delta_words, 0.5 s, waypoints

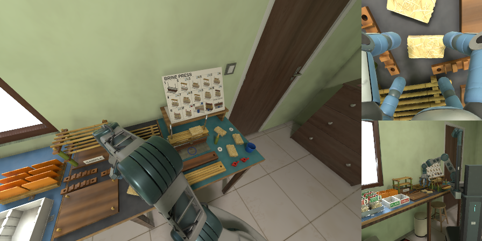R -262 607 269, 1 100 -1, -81 1 58, 87, tips 0 -53 158, 54 0 158, 0 53 158, -53 0 158. Base. Head 25 45. Camera 706, 0 71 71, 100 0 0

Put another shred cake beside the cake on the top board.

R left 11 down 36 near 2 tipaway 1 ccw 2 tipleft 1i501500500m500500500r500500500 B500500500 E499500
